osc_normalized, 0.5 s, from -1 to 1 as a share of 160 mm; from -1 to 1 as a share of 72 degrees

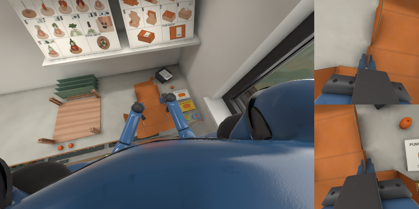R 519 -168 30, 49 6 -87, 10 -99 -1, 7. L 498 52 31, 50 5 -86, 10 -99 0, 7. Base. Camera 90 -15 830, 44 -10 -89, -23 -97 0

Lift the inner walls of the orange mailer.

[0.192, 0.341, 0.000, 0.000, 0.000, -0.016, 1.00, 0.223, 0.351, -0.001, 0.001, 0.003, -0.015, 1.00, 0.000, 0.000, 0.000]
